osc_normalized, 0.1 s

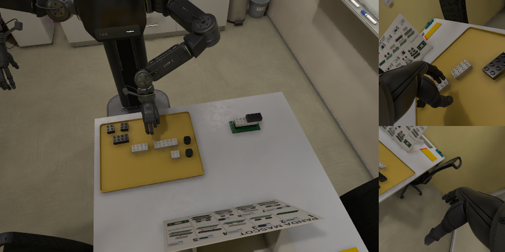R 409 -353 1057, 0 0 -100, 100 0 0, 81, tips 13 -10 103, 18 89 104, 3 90 105, -11 90 102, -24 88 86. L 545 71 831, 0 0 -100, -100 -1 0, 39, tips 13 -13 104, 19 -65 105, 5 -65 105, -9 -34 55, -18 -33 50. Base. Camera 1183 98 1709, -57 12 -81, 20 98 1

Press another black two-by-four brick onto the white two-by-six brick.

[0.000, 0.000, 0.000, 0.000, 0.000, 0.000, -1.00, 0.000, 0.000, 0.000, 0.000, 0.000, 0.000, 0.000, 0.000, 0.000, 0.000, 0.000, 0.000, 0.000, 0.000, 0.000, -0.008, -0.133, -0.016, 0.000, 0.000, 0.000, 0.04, 0.000, 0.000, 0.000, 0.000, 0.000, 0.000, 0.000, 0.000, 0.000, 0.000, 0.000, 0.000, 0.000, 0.000, 0.000, 0.000, 0.000, 0.000]
